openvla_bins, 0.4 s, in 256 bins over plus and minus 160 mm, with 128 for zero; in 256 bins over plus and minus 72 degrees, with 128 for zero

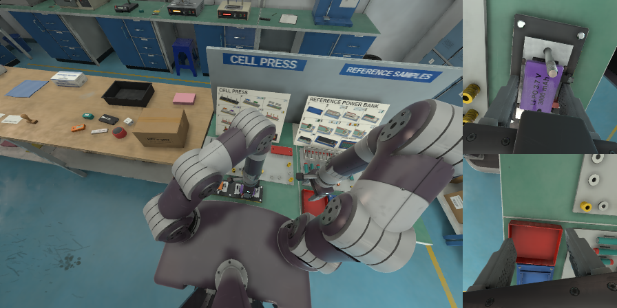R 337 158 669, 1 52 85, -10 -85 52, 67. L 84 185 803, 0 53 85, -17 83 -52, 57. Base. Camera 1643, 0 -53 -85

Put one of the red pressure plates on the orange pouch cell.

128 128 128 128 128 128 183 128 120 116 128 128 128 155 128 128 128
